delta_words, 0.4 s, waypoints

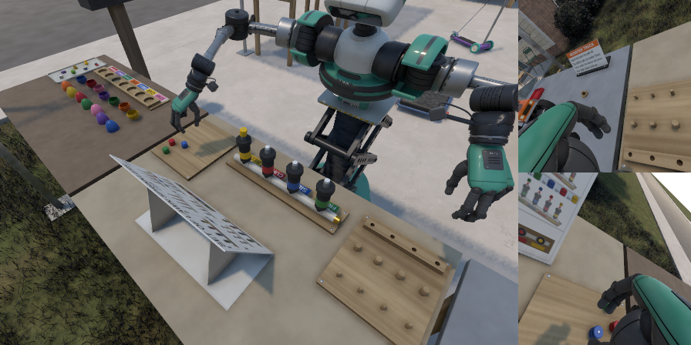R -277 576 772, 0 100 0, -84 0 -54, 41, tips 15 19 124, 23 74 126, 7 75 125, -10 40 66, -21 39 59. L 417 480 340, 0 100 0, 12 0 99, 51, tips 15 -14 124, 24 -79 125, 7 -79 126, -10 -40 66, -21 -39 59. Base. Camera 699, -3 73 68, 100 3 0

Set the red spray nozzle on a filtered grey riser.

R left 80 down 51 away 33 cw 9 open 1t500500500i501500500m500500500r500500499l499500499 L right 0 tipaway 0 open 1t500500500i500499500m500500500r500500500l500500499 B500500499
